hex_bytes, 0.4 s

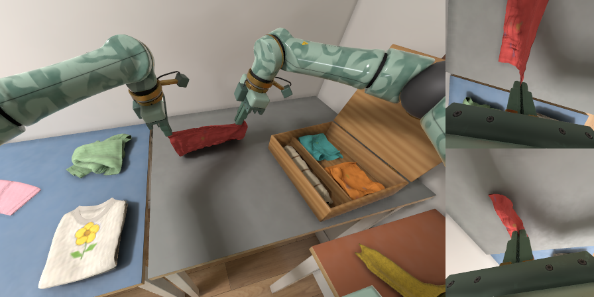R 51 330 447, -30 95 8, 20 14 -97, 2. L -159 329 392, 8 98 17, 27 14 -95, 2. Base. Head -14 46. Camera 504, 0 72 70, 100 0 0

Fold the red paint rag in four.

8879808BD75B800805F608169808DB76381680BF65800800800800800
